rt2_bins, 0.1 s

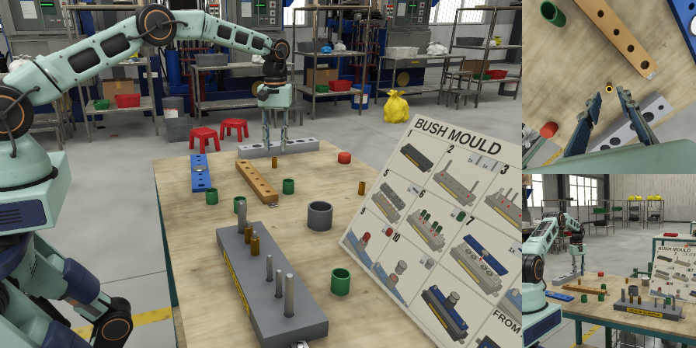R 682 184 78, 1 0 -100, -86 50 -1, 37. Base. Camera 289 -852 431, 29 88 -38, 95 -32 -1

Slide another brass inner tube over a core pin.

0 127 127 125 128 128 128 186 128 128 128
